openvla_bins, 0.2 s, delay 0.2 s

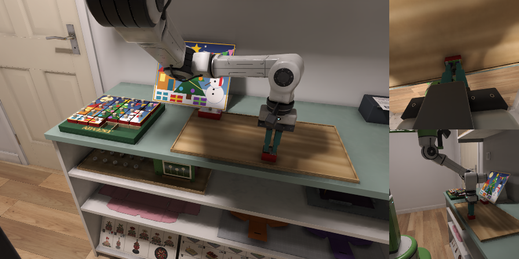R 227 50 716, 0 85 53, 95 17 -26, 13. Base. Camera 467, 0 -85 -52

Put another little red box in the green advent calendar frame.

128 122 124 128 128 128 0 128 128 128
